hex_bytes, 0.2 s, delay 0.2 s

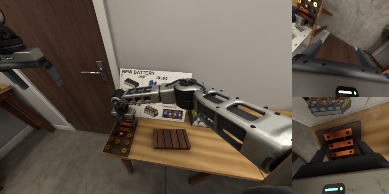R -121 508 325, 0 100 0, 98 0 -19, 90. L -393 212 305, 0 100 0, -98 0 -17, 110. Base. Camera 533, 0 67 74, 100 0 0

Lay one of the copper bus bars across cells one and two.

7FF80180680080080067F800800800800800800000800800800
